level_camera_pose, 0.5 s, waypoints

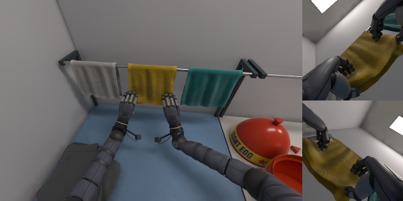R 75 458 511, -10 -7 99, -27 -96 -10, 46, tips 15 16 125, 21 77 125, 4 77 126, -13 77 122, -28 79 109. L -89 466 536, 19 0 98, -27 96 5, 46, tips 15 -16 124, 21 -78 125, 4 -77 125, -13 -78 122, -27 -80 109. Base. Head 0 42. Camera 1498, 0 67 74, 100 0 0
R519614378490493599473404490046t500500500i500500500m500500500r500500500l500500500 L478617384519500598473596505046t500500500i500500500m500500500r500500500l500500500 B500500500 E500500

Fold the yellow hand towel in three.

Rt500501500i500501500m500501500r500501500l500501500 Lr500499500
